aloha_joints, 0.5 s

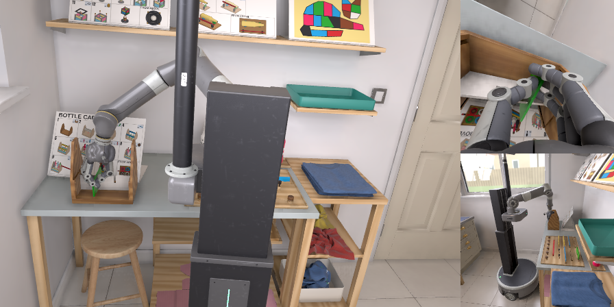R joints -24 69 49 92 -80 45 -27, 371 558 91, 0 22 -98, -45 87 19, 0, tips 0 -9 174, 30 -7 171, 0 14 179, -30 5 176. Torso joints 845. Base. Camera -971 51 814, 92 -2 -38, 1 -100 9
[-0.419, 1.210, 0.857, 1.605, -1.395, 0.794, -0.467, 0.00, 0.000, -0.009, 0.174, 0.030, -0.007, 0.171, 0.000, 0.014, 0.179, -0.030, 0.005, 0.176, 0.845, 0.000, 0.000, 0.000]

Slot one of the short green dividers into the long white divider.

[-0.422, 1.214, 0.851, 1.605, -1.400, 0.785, -0.460, 0.00, 0.000, -0.010, 0.174, 0.030, -0.007, 0.171, 0.000, 0.013, 0.179, -0.030, 0.004, 0.176, 0.845, 0.000, 0.000, 0.000]
